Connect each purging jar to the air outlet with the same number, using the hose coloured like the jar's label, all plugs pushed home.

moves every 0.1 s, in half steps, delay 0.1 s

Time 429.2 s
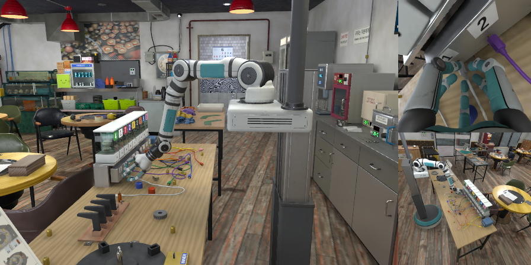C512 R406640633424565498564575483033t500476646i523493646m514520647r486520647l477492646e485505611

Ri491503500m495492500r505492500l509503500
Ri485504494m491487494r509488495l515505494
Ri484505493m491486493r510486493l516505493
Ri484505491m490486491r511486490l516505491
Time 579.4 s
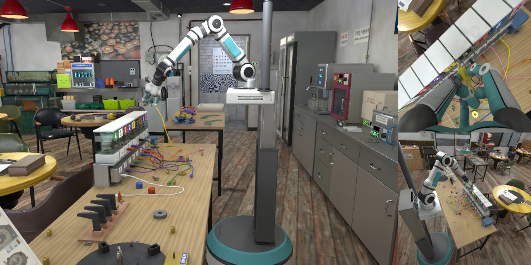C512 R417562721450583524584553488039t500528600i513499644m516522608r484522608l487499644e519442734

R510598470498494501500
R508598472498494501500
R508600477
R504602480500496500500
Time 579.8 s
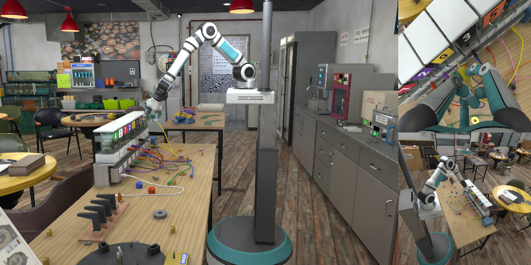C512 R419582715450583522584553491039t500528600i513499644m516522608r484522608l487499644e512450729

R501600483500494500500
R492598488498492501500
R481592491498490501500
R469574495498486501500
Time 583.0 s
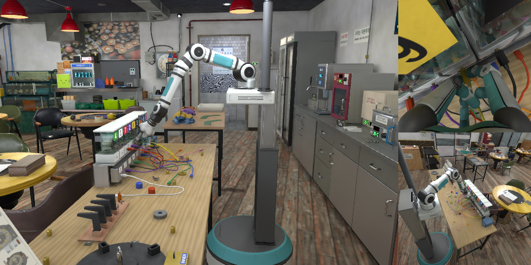C512 R404614711439578514579561504039t500528600i513503642m516522608r484522608l486503643e495479724

hold
hold
hold
Ri508496500l492496500
Ri508495500l492495500
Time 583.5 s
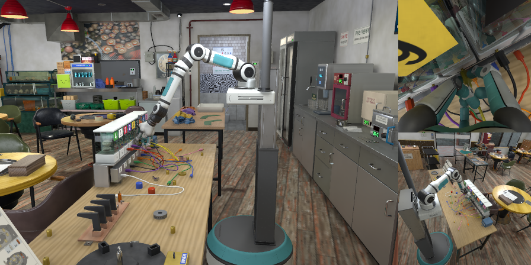C512 R404614711440578514579561504039t500528600i513504642m516522608r484522608l486504643e495480724

Ri508494500l492494500
Ri509495500l492495499
R504496501i504496503l497496502
Ri500497504l501497504
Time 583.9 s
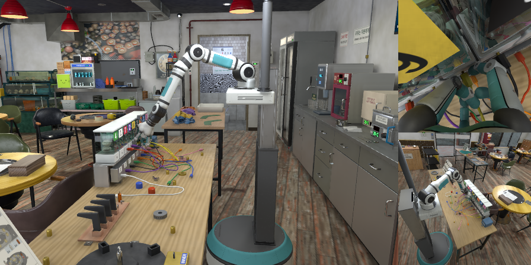C512 R402614711439578514579561504039t500528600i521498641m516522608r484522608l478498642e494480724

Ri495498502l505498502
Ri493498502l504499502
Ri491497501
Ri491496501
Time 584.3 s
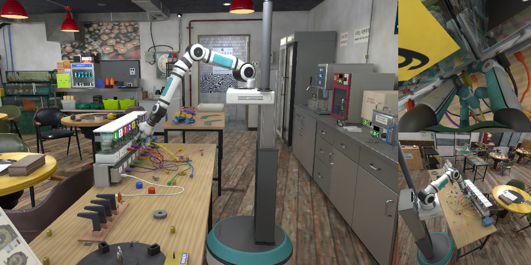C512 R403613711439578514579561504039t500528600i518496645m516522608r484522608l480495645e494480724

Ri496494502l500498502
Ri502492502l500497502
Ri509491502
Ri508494500
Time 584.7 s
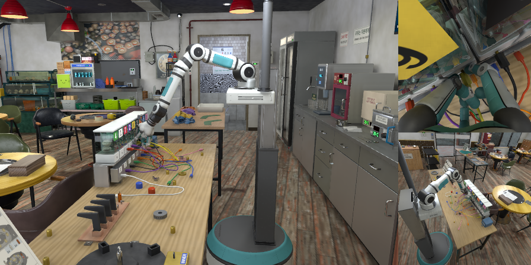C512 R403614711439578514579561504039t500528600i513495646m516522608r484522608l481494647e495480724

R501492502500502500500i508495500l498498500
R516466506500510500500i509497500l496498500
R536440508498520501500i511498501l495498499
R551434516498526499500i504502501l499500500
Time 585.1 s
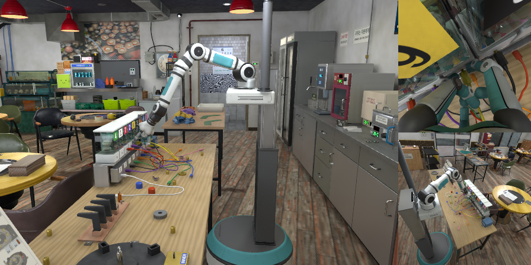C512 R405609712440578517579561500039t500528600i522491645m516522608r484522608l479493647e497474723

R554442527498530499500i498502501l501501500
R548458535498532499500i494502501l503501500
R542476542497536497500l502501500
R539488545497538497500
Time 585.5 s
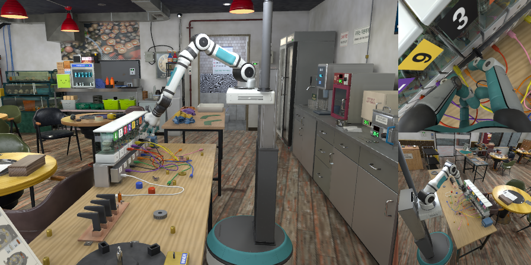C512 R416598718446579528578560480039t500528600i522493647m516522608r484522608l480493646e503464724

R539492547498536499500
R539492547498536499500
R539494547498536499500i499500500
R539496547498538499500
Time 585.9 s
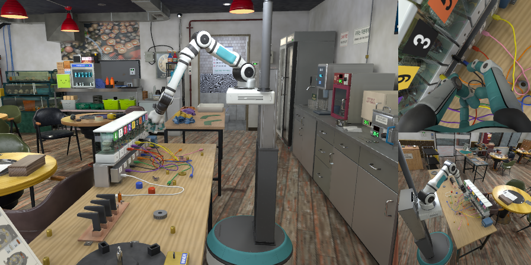C512 R423597727455581539571558461039t500528600i520494647m516522608r484522608l480494647e504462725

R537496547496538501500
R537496547496536501500
R538496549498536499500
R539496547498536499500
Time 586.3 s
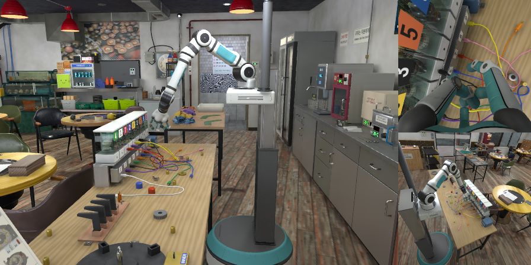C512 R431597737467582547557557441039t500528600i519494647m516522608r484522608l480494647e504460728

R537498547498536501500
R537498547496536501500
R537498547496536501500
R538498549498536501500
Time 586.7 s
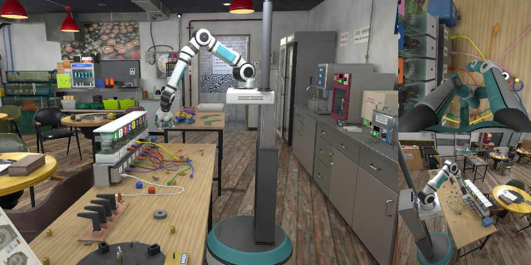C512 R441596748483583553536555425039t500528600i519494647m516522608r484522608l480494647e504458733

R540500549498536501500
R540498549499536502500
R537498547499536502500
R537498547497536503500
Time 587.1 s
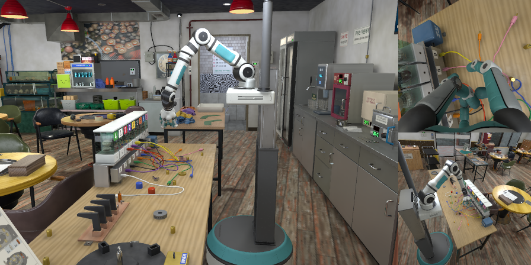C512 R448596758495584554516554418039t500528600i519494647m516522608r484522608l480494647e503457737

R538500549496536501500
R538500549498536501500
R538500549499536502500
R537500547499536502500
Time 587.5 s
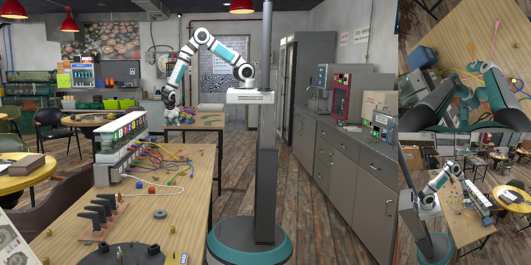C512 R457597768508585552492553415039t500528600i519494647m516522608r484522608l480494647e503456744

R540502549499536502500
R540508550499532502500
R538514549499526502500
R531528539501514502500
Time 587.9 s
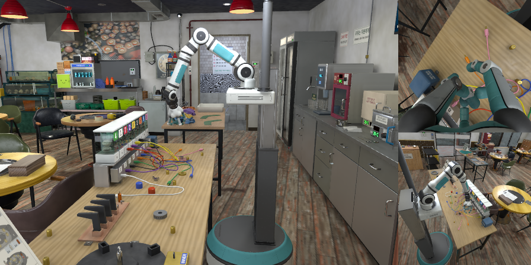C512 R465598778520586547469551420039t500528600i519494647m516522608r484522608l480494647e502455751

R523538527500504500500
R514526512
hold
hold
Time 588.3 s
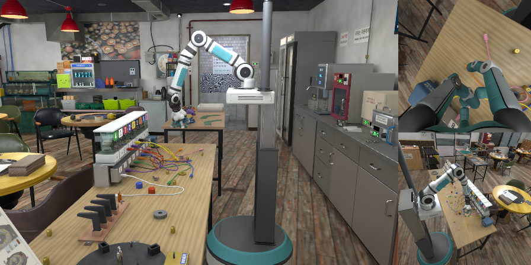C512 R470604784522586546463551422039t500528600i519494647m516522608r484522608l480494647e500458755

hold
R489530503
R476562503
R470580503
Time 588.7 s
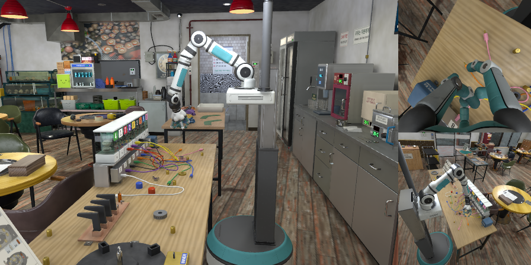C512 R469607784522586546463551422039t500528600i519494647m516522608r484522608l480494647e498461755

R470584503501500502500
R482586503
R492584502501500502500
R499576502
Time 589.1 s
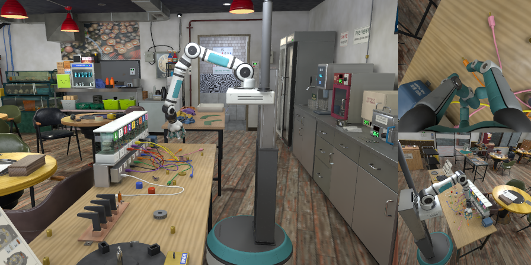C512 R463628784523586546463552423039t500528600i519494647m516522608r484522608l480494647e488482755

R501562502
R501534502
R502510501
hold
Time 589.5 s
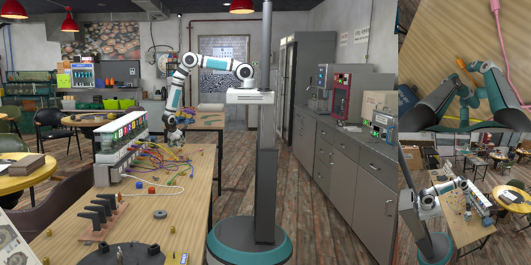C512 R462639785523586547463552423039t500528600i519494647m516522608r484522608l480494647e485490755

hold
R505514524500494500500t500500499
R508530541500490500500
R508534533
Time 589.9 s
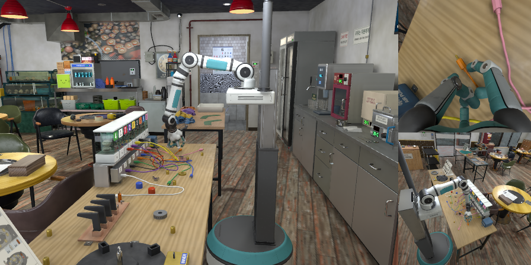C512 R462640786521586547464552422039t500528600i519494647m516522608r484522608l480494647e485491756

R502526512
R502520501500498500500t500500501
R502514499
Rt500499499
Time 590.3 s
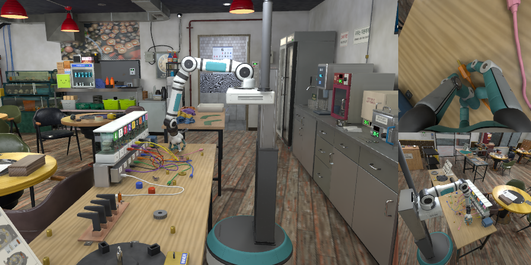C512 R463647790520586548467552421039t500528600i519494647m516522608r484522608l480494647e484498759

Rt500499499
hold
Rt500500499
hold
R502500501t500501500
hold
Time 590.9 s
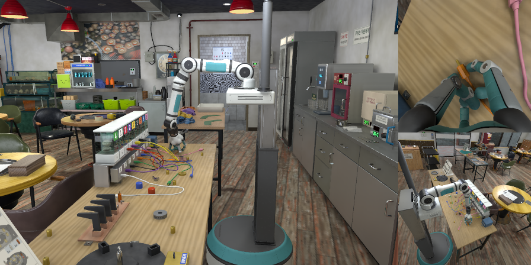C512 R463648790520586548467552421038t500527598i519494647m516522608r484522608l480494647e484498759

Rt500500502
hold
Rt500500501
Rt500500498
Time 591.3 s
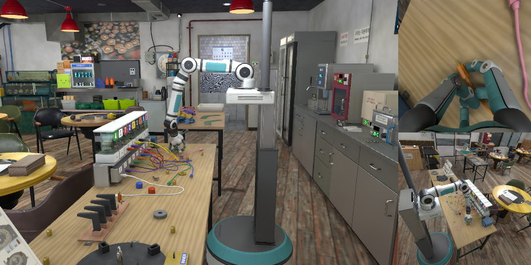C512 R463648790520586548467552421038t500528600i519494647m516522608r484522608l480494647e484498759

Rt500500499i497501500l503501500
Rt500500499i494502497l506502497
Rt500500499i494502497l506502497
Ri494502497l506502497
Rt500500501i494502497l506502497
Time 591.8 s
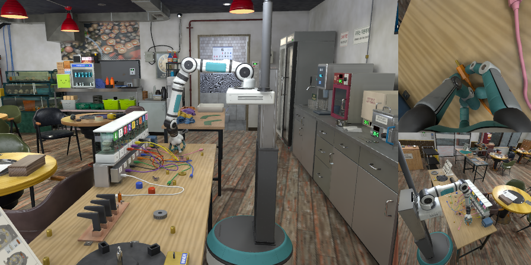C512 R463648790520586548467552421039t500528598i515495645m516522608r484522608l485495645e484498759

Ri494502497l506502497
Rt500500502
Rl505501497
Rl505500497
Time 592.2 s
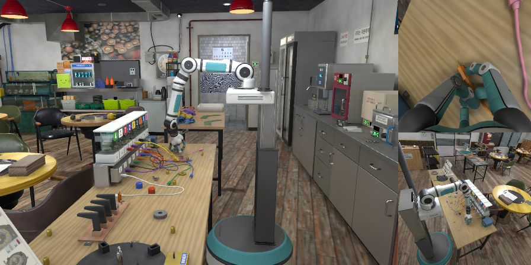C512 R463648790520586548467552421039t500528600i514496644m516522608r484522608l486496644e484498759

Rt500500499i495500497
hold
hold
R502504501t500500501
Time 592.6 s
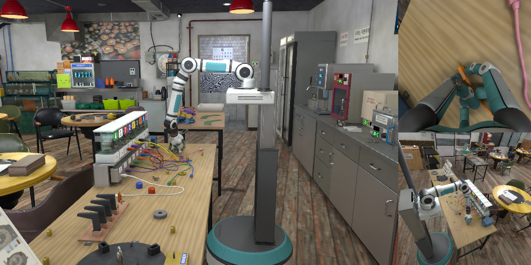C512 R463648790520586548467552421039t500528599i514496644m516522608r484522608l486496644e484498759

R502510501
hold
hold
hold
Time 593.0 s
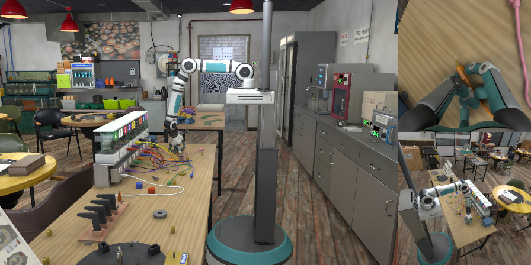C512 R463649790520586548467552421039t500528600i514495644m516522608r484522608l486495644e484499759

Ri486505493l514505493
Ri485505491l515505492
hold
hold
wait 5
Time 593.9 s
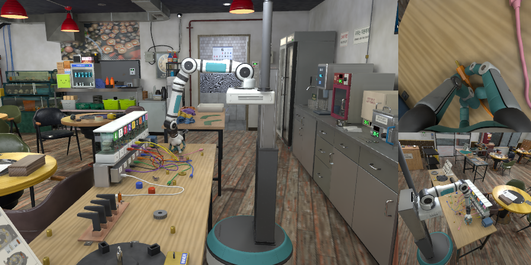C512 R463649790520585548467552421039t500528600i513496643m516522608r484522608l487496644e484499759

R502492501
R502482501
R502484501
hold
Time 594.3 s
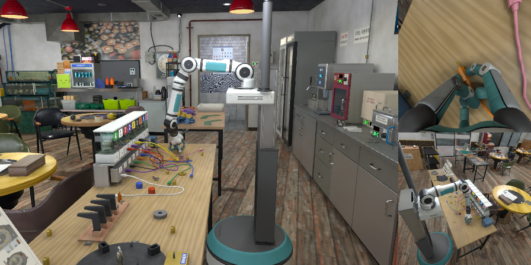C512 R463646790520586548467552421039t500528600i513498643m516522608r484522608l487498644e484496759

hold
R502498501
R502492501
R501462496
R498434492
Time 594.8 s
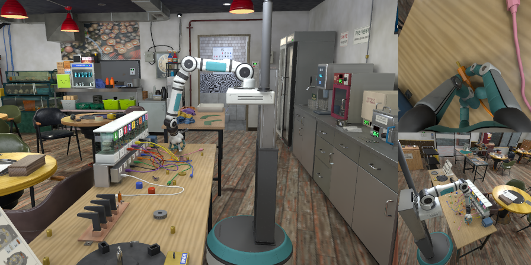C512 R463646790520586548467552421039t500528600i513499643m516522608r484522608l487498644e485496759

R493430498500494500500
R492442507500488500500
R486456515499478498500
R482468522499468498500
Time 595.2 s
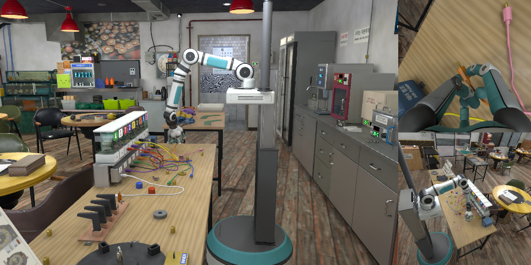C512 R461632790518586549471552419039t500528600i513499643m516522608r484522608l487499643e487483758

R482474524501464498500
R483474526501464498500
R480476525501464498500
R480476525501464498500
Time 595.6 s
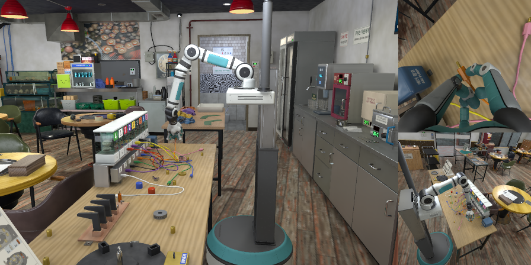C512 R457626795506585552493552415039t500528600i513499643m516522608r484522608l487499643e490477760

R481476527499464498500
R481474527499466498500
R480474525501464498500
R477474522502464499500
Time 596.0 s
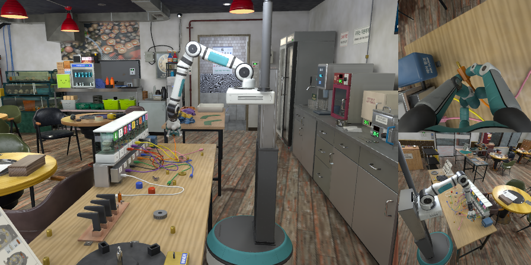C512 R452621800494585552518552416039t500528600i513499643m516522608r484522608l487499643e492472764

R478474517502464499500
R476472511501464498500
R476472505501464498500
R475472499502464499500
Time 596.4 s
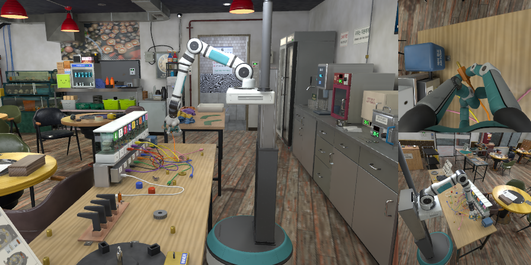C512 R446616803481585550541553425039t500528600i513499643m516522608r484522608l487499644e495468767

R476472490502464499500
R476472482502466499500
R477474472504468499500
R473472458504470499500
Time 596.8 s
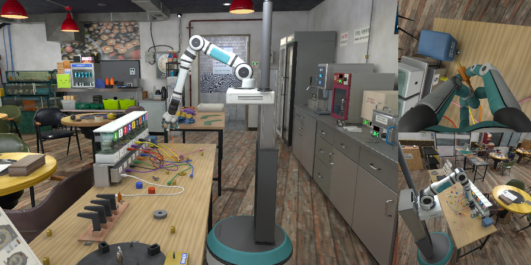C512 R440610801469584544560553440039t500528600i513499643m516522608r484522608l486499644e498463767

R470470434503474497500
R468470416505478496500
R469476405506480498500
R471482404502482499500
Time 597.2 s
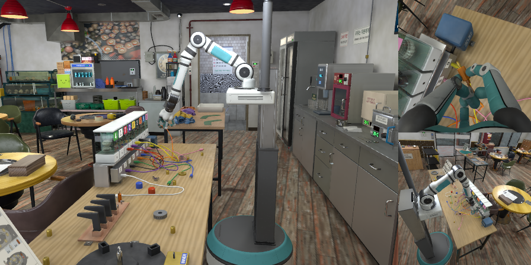C512 R431603784462583540573554457039t500528600i513499643m516522608r484522608l486499644e500459756

R475490409500478500500
R479500418500470500500
R486512427500466500500
R486522433498466501500
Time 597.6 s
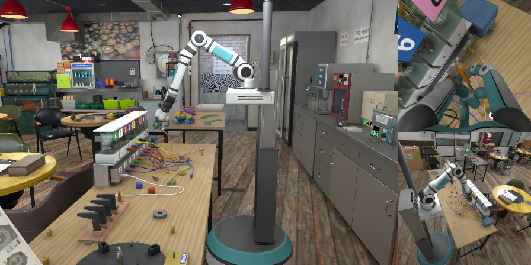C512 R426602765455583533580554473039t500528600i513499643m516522608r484522608l486499644e499459748

R479532437498464501500
R471538446500466500500
R460538464500470500500
R456534484498476501500
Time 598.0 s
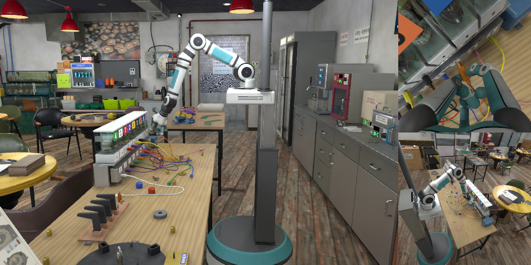C512 R420610751449583521584554494039t500528600i513499643m516522608r484522608l486499644e495467744

R472520498498486501500
hold
R502496501
hold
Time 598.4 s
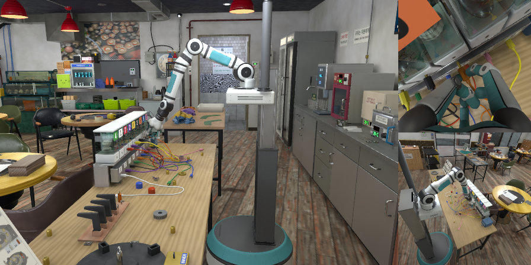C512 R414614750447583516585553501039t500528600i513499643m516522608r484522608l486499644e493470745

R500498500
R494498502500498500500
R490498501499498498500
R490498501
